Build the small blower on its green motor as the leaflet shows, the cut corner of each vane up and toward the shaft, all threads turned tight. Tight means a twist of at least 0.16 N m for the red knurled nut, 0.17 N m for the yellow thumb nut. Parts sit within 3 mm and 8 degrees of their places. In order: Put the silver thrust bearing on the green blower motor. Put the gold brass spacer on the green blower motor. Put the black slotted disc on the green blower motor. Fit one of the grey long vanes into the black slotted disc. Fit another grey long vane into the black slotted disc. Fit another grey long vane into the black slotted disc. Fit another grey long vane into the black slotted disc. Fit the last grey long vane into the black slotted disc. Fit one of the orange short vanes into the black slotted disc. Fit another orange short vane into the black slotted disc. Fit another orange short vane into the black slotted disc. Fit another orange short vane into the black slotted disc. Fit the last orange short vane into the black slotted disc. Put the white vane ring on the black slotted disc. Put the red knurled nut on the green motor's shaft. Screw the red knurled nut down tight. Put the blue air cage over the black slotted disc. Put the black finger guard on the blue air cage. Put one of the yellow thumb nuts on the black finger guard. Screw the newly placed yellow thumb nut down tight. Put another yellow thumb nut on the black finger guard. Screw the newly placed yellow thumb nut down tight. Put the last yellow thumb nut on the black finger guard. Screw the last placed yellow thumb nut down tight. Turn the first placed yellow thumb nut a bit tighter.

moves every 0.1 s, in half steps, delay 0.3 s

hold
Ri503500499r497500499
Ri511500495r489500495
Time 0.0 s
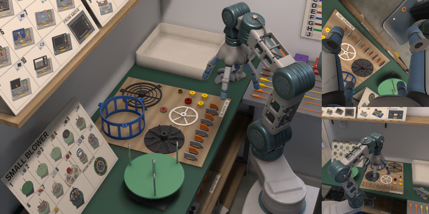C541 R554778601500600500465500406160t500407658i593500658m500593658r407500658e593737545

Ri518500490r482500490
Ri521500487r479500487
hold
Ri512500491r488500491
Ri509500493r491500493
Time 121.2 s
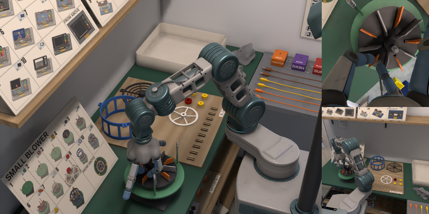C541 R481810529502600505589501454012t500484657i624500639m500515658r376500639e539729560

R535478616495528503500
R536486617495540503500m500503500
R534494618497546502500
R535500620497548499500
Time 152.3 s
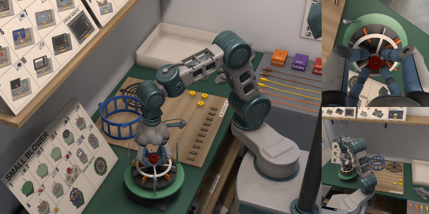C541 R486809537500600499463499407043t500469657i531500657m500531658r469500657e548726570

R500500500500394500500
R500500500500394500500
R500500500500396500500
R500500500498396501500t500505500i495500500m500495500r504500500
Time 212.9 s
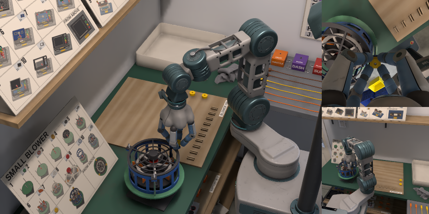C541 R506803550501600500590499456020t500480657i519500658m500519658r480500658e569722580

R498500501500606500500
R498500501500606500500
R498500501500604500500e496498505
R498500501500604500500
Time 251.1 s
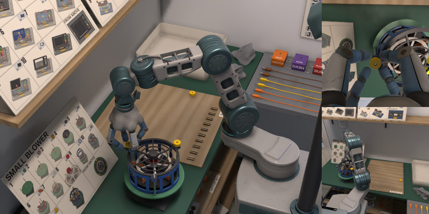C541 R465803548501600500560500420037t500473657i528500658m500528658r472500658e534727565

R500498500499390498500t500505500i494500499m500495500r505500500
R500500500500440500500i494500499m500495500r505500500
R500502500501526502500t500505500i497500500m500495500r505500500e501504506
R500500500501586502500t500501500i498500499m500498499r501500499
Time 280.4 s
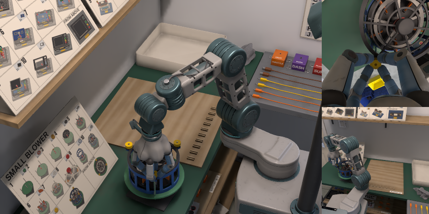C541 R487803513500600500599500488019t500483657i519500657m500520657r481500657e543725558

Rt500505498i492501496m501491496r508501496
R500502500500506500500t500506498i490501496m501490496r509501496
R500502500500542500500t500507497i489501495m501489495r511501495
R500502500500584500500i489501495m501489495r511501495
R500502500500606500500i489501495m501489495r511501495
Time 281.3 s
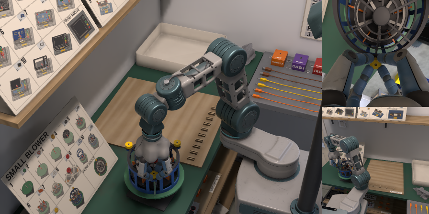C541 R487803514500600500567500426018t500483657i519500657m500520657r481500657e543725558

R499502498500612500500
R499502498500612500500
R497502499500610500500
R497502499501610502500
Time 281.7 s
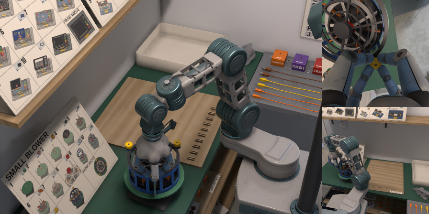C541 R488803514500600500491500400018t500483657i519500657m500520657r481500657e543725558

R497502499501612502500
R497502499498612501500
R497502499498612501500
R497502499500612500500e497502502
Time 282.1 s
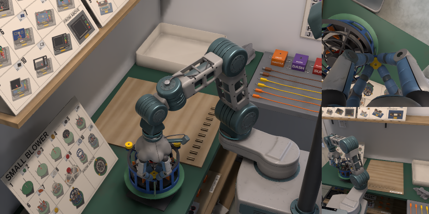C541 R488803514500600501421501439018t500483657i519500657m500520657r481500657e543724557

R497502499500612500500
R498502501501612502500
R498502501501612502500
R497500502498612501500
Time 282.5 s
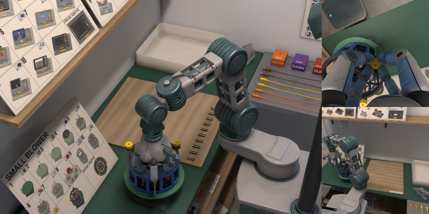C541 R488803513500600501404500527018t500483657i519500657m500520657r481500657e543724557

R499500503498612501500
R499502503500612500500
R499502503500612500500
R499500503500610500500
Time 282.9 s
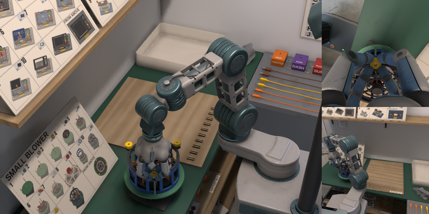C541 R488803513500600500454500589018t500483657i519500657m500520657r481500657e543723556

R501500502500610500500t500506497i491501495m501491496r509501496
R501502502503612501500t500502499i497500499m500497499r503500499
R501500502503606501500t500499500i501500500m500501500r499500500e500500500
R501500502500570500500t500497500i503500500m500503500r497500500
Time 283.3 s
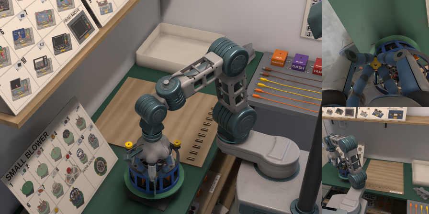C541 R487803513500600500524500597018t500483657i519500657m500520657r481500657e544723556

Rt500495500i505500500m500505500r495500500
R501500502500504500500t500491500i508500500m500507500r492500500
R500500500i506500500m500504500r495500500
Rt500496500
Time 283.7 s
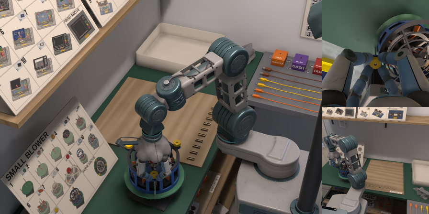C541 R488803513500600500569500572025t500479658i522500657m500523657r478500657e544723556

R500500500500496500500m500501501
R500500500500460500500
R500500500500418500500
R500500500500398500500
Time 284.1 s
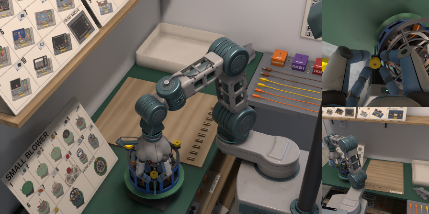C541 R488803514500600500569500573036t500472658i527500657m500527657r473500657e544723556

R500500500500394500500
R500500500499394498500
R500500500499394498500
R500500500500394500500
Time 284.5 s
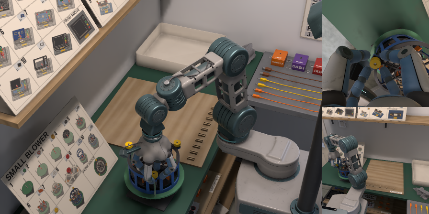C541 R488803513500600501507499600037t500472658i528500657m500528658r473500657e544723556

R500500500500394500500
R500500500500394500500
R500500500500394500500
R500500500500394500500
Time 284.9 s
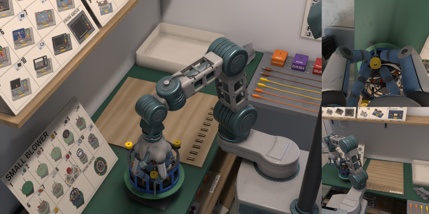C541 R488803513500600500427500568037t500472658i528500657m500528658r473500657e543723556

R500500500499394498500
R500500500501394497500
R500500500502394499500
R500500500500394500500
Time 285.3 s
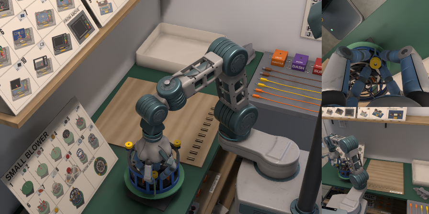C541 R488803513500600500400500506037t500472658i528500657m500528658r473500657e543724557

R500500500500394500500
R500500500500394500500
R500500500500394500500
R501500502500394500500
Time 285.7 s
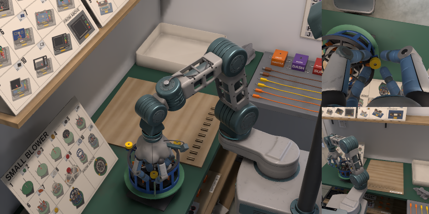C541 R487803513500600500426500433037t500472658i528500657m500528658r473500657e543724557

R501500502500394500500
R500500500500394500500
R499500498500394500500
R500500500502394499500
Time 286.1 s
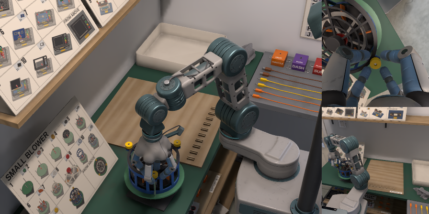C541 R488803514500600500495500400037t500472658i528500657m500528658r473500657e543724558

R500498500502394499500
R500498500500394500500
R500500500500394500500t500505500i497500501m500494500r504500501e498510505
R500500500500394500500i496500501
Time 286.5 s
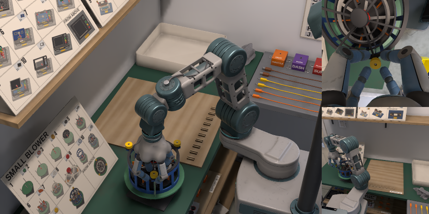C541 R487803513500600501568500426037t500472658i528500657m500528658r473500657e543724557

R503500501499394498500t500505500i496500500m500494500r504500500
R500500500499394498500t500505500i494500500m500494500r506500500
R500500500500404500500t500505500i494500500m500494500r506500500
R500500500498474501500t500505500i495500500m500494500r505500500
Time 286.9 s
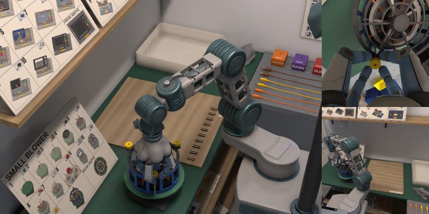C541 R488803513500600501600500496027t500477658i524500658m500522658r477500658e542726558

R500500500498554501500t500501500i494500500m500499499r500500499
R500500500500596500500t500504498i495500498m500494497r505500498
R500500500500606500500t500507496i491500495m500489494r510500495
R500500500501606502500t500509495i488500493m500485492r515500493
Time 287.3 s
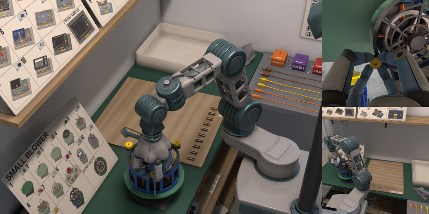C541 R487803513500600500600500507021t500480658i520500659m500520659r480500658e543726558

R500500500501606502500m500485493r513500494
R500500500500606500500
R500498500500604500500
R500498500500604500500m500486493
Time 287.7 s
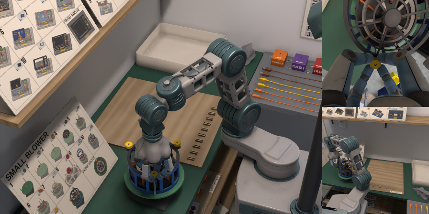C541 R487803513500600500581501442018t500481657i519500657m500519658r481500657e543725558

R500498500500606500500
R500498500500606500500
R500498500500606500500
R500498500500606500500
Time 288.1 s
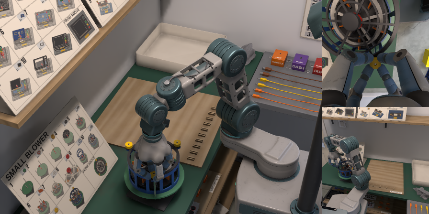C541 R487803513500600500517500401018t500481657i519500657m500519658r481500657e543725558

R500498500500604500500
R500500500500604500500
R500500500500606500500
R500498500500606500500e499502503
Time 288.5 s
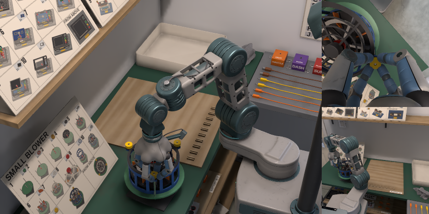C541 R487803513500600500442500418018t500481657i519500657m500519658r481500657e543724557

R500498500500606500500
R500498500500604500500
R500500500500604500500
R500498500500606500500
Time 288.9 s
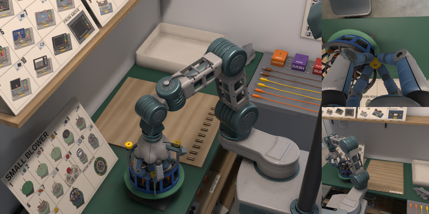C541 R487803513500600500400500493018t500481657i519500657m500518658r481500657e543724557

R500498500500606500500
R500500500501606502500
R500498500501606502500
R500498500498604501500
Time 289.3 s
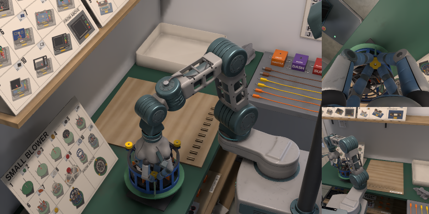C541 R487803513501600500418500557018t500481657i519500657m500518658r481500657e543724556

R500498500498604501500
R500498500501606502500
R500498500500606500500t500506497i491500495m499489495r510500495e498502501
R500498500500606500500t500502499i497500498m500496498r504500498
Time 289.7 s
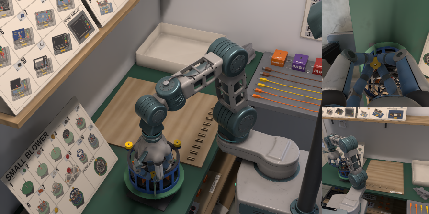C541 R488803513500600500482500598018t500481657i519500657m500518658r481500657e544723556

R500498500500600500500t500499500i501500500m500501500r499500500
R500500500501566502500t500497500i503500500m500503500r497500500
R500500500501526502500t500495500i504500500m500504500r495500500
R501500502500504500500t500493500i507500500m500508499r492500499
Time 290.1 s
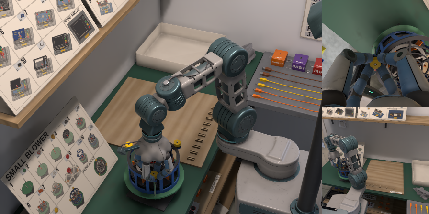C541 R487803513501600500556499583020t500480657i520500657m500520658r480500658e544723555

R500500500m500506499
Rm500504500r497500500
R500500500500494500500m500501500
R500500500500460500500
